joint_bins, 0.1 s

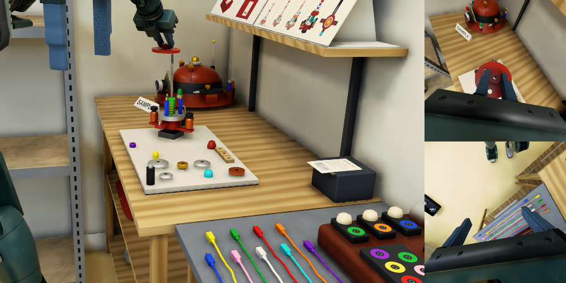R joints 116 46 -93 114 -67 97 -111, 381 -169 1176, 0 0 -100, 0 100 0, 110. L joints 42 123 -65 122 53 -67 -74, 245 654 1082, 10 70 -71, 99 -14 0, 23. Torso joints 467. Base. Camera 659 -739 1273, -18 93 -32, 98 20 4

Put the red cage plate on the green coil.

128 128 128 128 128 128 128 255 127 128 127 122 129 133 124 34 128 128 128 128
